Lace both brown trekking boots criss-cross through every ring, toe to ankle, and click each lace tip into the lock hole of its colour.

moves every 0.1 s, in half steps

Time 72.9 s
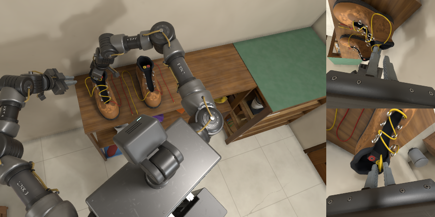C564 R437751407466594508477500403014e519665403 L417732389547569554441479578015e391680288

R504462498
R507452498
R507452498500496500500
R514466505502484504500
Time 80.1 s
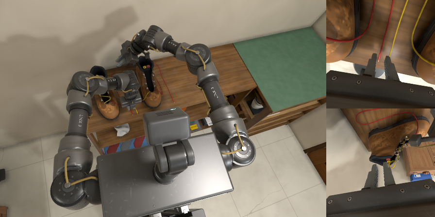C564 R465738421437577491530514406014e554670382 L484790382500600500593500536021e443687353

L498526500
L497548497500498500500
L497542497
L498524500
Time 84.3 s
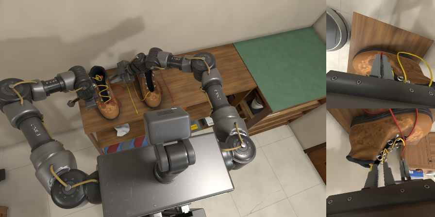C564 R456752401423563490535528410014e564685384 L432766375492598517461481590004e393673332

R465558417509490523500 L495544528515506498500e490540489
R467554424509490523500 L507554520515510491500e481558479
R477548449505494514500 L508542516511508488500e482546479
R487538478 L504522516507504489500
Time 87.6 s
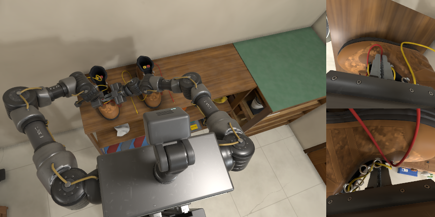C564 R444776386415552487536537414005e556709375 L440777385503596529464474590004e393685332

hold
hold
hold
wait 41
L500498500500500500510
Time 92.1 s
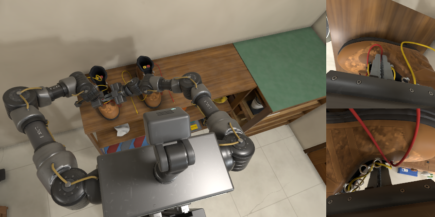C564 R444776386415552487536537414005e556709375 L440777385503596529464474590004e393685332

L500498500500500500509
R500500500
hold
R502498500500500498500
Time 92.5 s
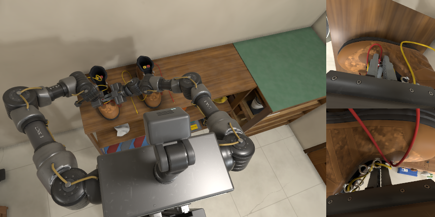C564 R444776386415552487536537414005e556709375 L440777386503596529465474590013e393685332

R504498501504504493500
R506498501508510485500
R510496502509512480500 L498500500
R516492504508512477500 L495498497
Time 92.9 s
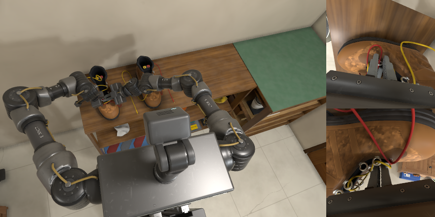C564 R445775387420560494535538414005e556704377 L439777386503596529465474590013e393685332

R521490505507508481500 L493498496
R526490504505504487500 L493498496
R528490505504502493500 L495498497
R525488506501502496500e518478511 L497496497
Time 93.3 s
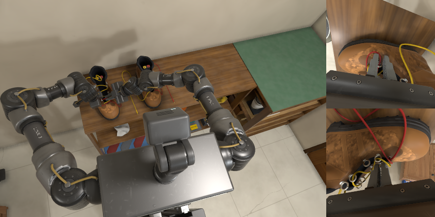C564 R450773388427568500535538414005e558698379 L438777385503596529464474590013e392685331

R518488502 L499488496
R510488500 L501478494502502499505
R503488497503500503500 L503476495508506492500
R499488496508498508500 L507480496516510483500
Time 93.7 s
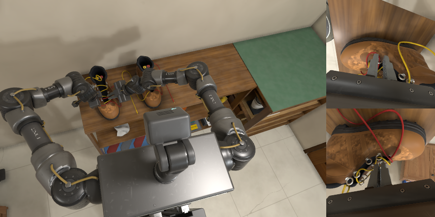C564 R453771388427568501534538414005e560696381 L438774384505595530465473590013e389683328

R499490494509496513500 L507480496521512481500
R499490496509496513500 L507480496523514481500e452510443
R499490496509496513500 L509480496523514481500
R501490496509496513500 L511480497521514481500
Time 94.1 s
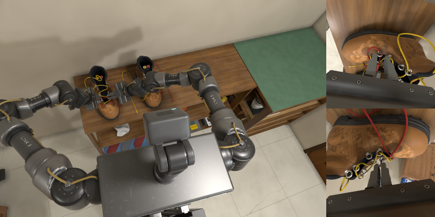C564 R453768387421561504533547418005e564698381 L440769383522587544470463588018e379685317

R501492496508498510500 L511484498524514479500
R499494498506498508500 L513492499524514479500
R499496498506498508500 L512494501526514478500
R499496498508498510500 L514494501526516478500
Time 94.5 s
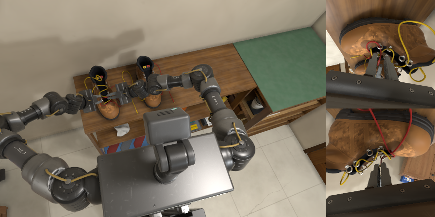C564 R453767387417556505531554421005e567700381 L443767383540573555472452583018e372692305

R500498498506498510500 L515494499526516480500
R500498498506496510500 L515494499524514479500
R500496498506496508500 L515492499524514477500
R500496498506498508500 L513492499524514479500
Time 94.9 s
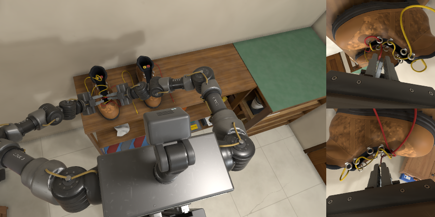C564 R453766386413550506529559425005e569703380 L446765383556555561473442577018e370699297

L506496499515510487500
R500500500501500502500
L500498500502500499500
hold
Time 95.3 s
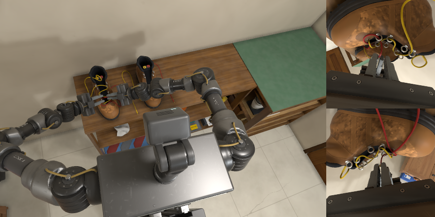C564 R452766386412547507528561426005e570704380 L446765383562548562473438574018e370701295

hold
L508508508
L514516518
L514516518
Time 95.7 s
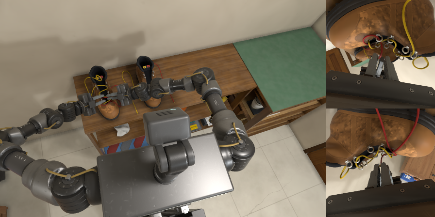C564 R452766386412547507528561426005e570704380 L448766385562547563473438574018e372703297

L509510513
L505506505
L501502502e503494511
Le500490508
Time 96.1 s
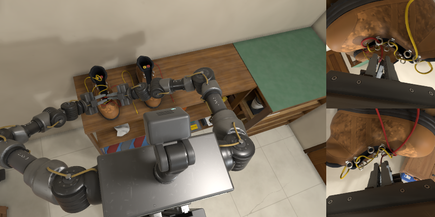C564 R453766386412547507528561426005e570704380 L449768386562547563473438574018e373703299

hold
L502502500498502500500
R500498500 L500500500498502500482
L500500500500500500500
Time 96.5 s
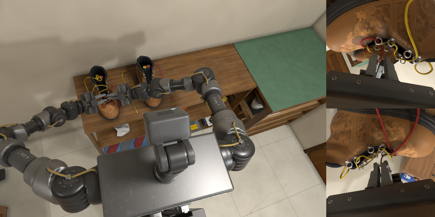C564 R453766386412547507528561426005e570704380 L449768387563548562473439575018e373702300

hold
hold
hold
hold
R500500500500500500509
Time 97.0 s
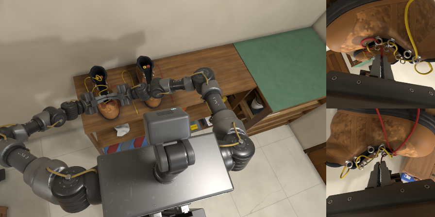C564 R452766386412547507528561426005e570704380 L449768387562547562473439574005e373703300

hold
hold
hold
R502498499
R515494499
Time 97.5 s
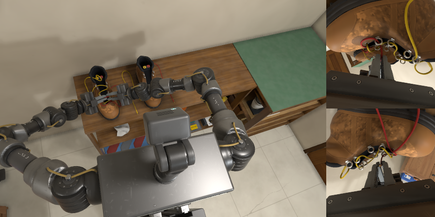C564 R453766386412547507528561426014e570704380 L449768387562547562473439574005e373703300

R529490501 L500500500500498502500
R526492504505504497500e521482507 L498500501498492510500
R517498508510510492500 L495500505498484518500
R508504510513512491500 L490502508497480522500
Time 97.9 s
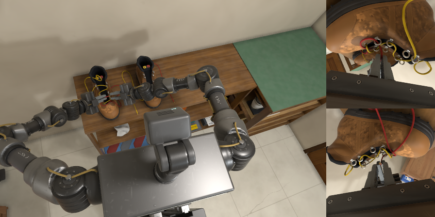C564 R457765387413549510527563427014e573701381 L449768387558551564473438574005e373702300

R506506508513512491500 L490504508496478524500
R508504510513512491500 L490502508496478524500
R510502511513512491500 L492500506496478524500
R510502511513512491500 L492500506497478522500
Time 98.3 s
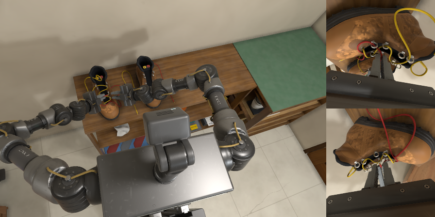C564 R459766389419553524525568431014e572700381 L446769389535562571472435571005e375700304

R508504508513512491500 L492502506497480522500
R504506509517518488500 L494506509496484516500
R499508512523522483500 L495508511498490510500
R495510511523524481500 L497510512496494507500
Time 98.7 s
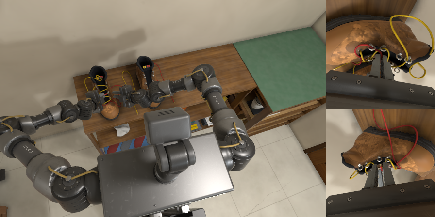C564 R460767391426556537523573436014e567700381 L445769390520566572472433569005e378700309

R495508511523524483500 L498510510497494505500
R498504508515516489500 L501506506499496504500
L500502502500498502500
R502500500
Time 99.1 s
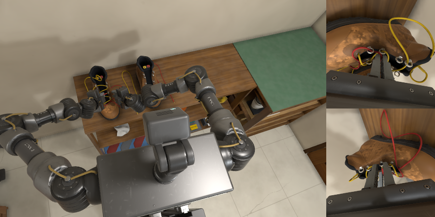C564 R459768393438557554523579443014e561701379 L444771392515568572472433569005e380701312

L502500499
hold
hold
hold
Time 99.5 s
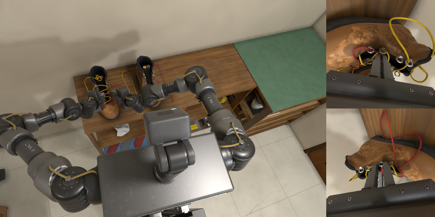C564 R459768393438557554523579443014e561701379 L445771392515568572472433569005e380701312

L500502498
hold
hold
hold
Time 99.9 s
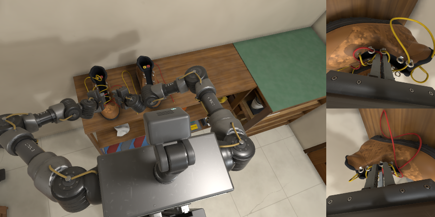C564 R459768393438557554523579443014e561701379 L445771392515568572472433569005e380701312

L501502502501502496500
L503502505504502493500
L503502505504502491500
L501502504504504491500
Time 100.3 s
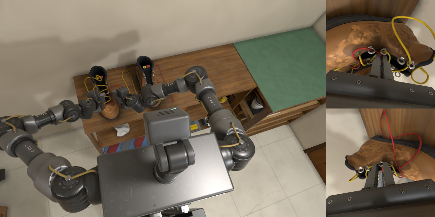C564 R459768393438557554523579443014e561701379 L445772393520566573469433568005e379702310

R497504503e492494500 L502502507510508494500
R494508509 L506504508514514495500
R491508510 L506504508516516496500
R491508510 L504502507517516496500
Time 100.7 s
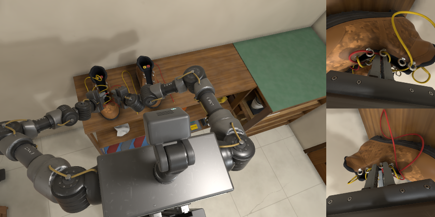C564 R458770395438557554523579443014e559701379 L446773394529558576473428564005e378705307

R493508511 L507502506518516494500
R494510509 L509502506516516494500
R492510508 L511500507514516493500
R492510508 L509500504512514495500
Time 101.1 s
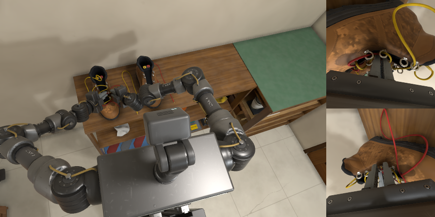C564 R456772397438557554523579443014e557702378 L448773396541547578477422559005e378709304

R492508508 L505500503509508496500
R490506506
R491504502
R496502501
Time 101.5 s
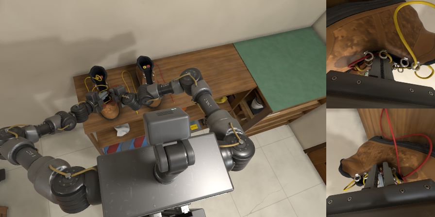C564 R454773398438557554523579443014e556703377 L449773396543544579478421557005e378711304

hold
hold
R500500500500500500486
hold
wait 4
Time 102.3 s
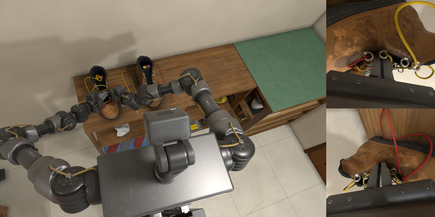C564 R454773398438557554523579443005e555703377 L449773396543545579478421557005e379711304

hold
hold
L500500500500500500510
L500500500500500500508
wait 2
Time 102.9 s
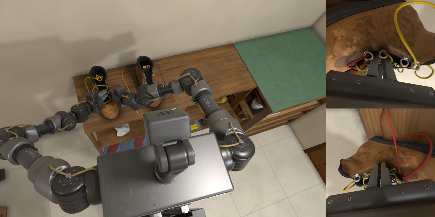C564 R454773398438557554523579443004e555703377 L449773396543544579478421557012e378710304

R502498500
R508498502500502498500 L502500499
R513498505
R517498506503498497500 L500498498
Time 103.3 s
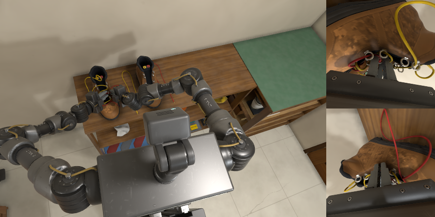C564 R456773398439557554523579443004e556703378 L449773396543545579478421557013e378711304

R518496509504496493500
R522496510502494492500
R524496510502494492500
R526494512504494491500 L502500500
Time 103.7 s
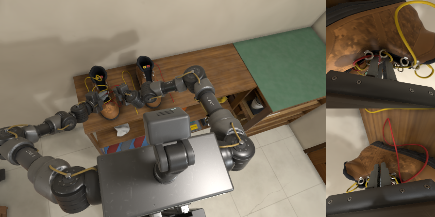C564 R459772400440559553528579445004e560700379 L449773395543545579478421557013e378710303

R525492514504494491500e516476510 L502498499
R519492507e510478509 L500492490
R513492497e511490505 L500486482498498500506
R505490489494500501500e510498502 L501480478494496501500
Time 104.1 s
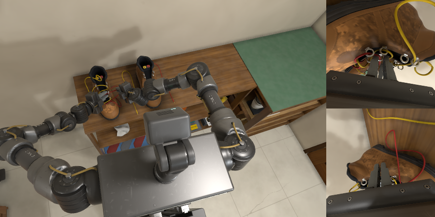C564 R464771402441561553534578448004e562697381 L449771394543545578477421557013e377710302

R498486485489502503500e506498501 L503474478491494504500
R496484483484502504500e503492503 L505474479489492503500
R496484483485502502500e501492502 L507474481489492503500
R493486486485502502500 L511480490486492505500
